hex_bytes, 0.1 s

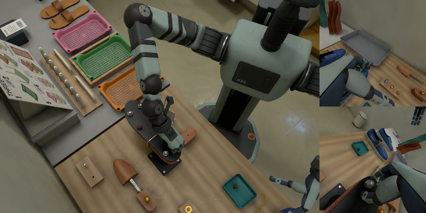R 53 907 333, -1 100 0, 71 1 -70, 17, tips 12 19 104, 12 60 106, 5 37 61, -8 34 55. L 313 738 122, -78 61 10, -14 -33 93, 81, tips 13 10 103, 18 -89 104, 3 -89 105, -11 -90 102. Base. Camera 1093, 0 88 48, 100 0 0

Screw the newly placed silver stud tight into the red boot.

7F88077FD8017FD598C9E800800800800800800800800800800800800800800800800800800000800800800800800800800800800800800800800800800
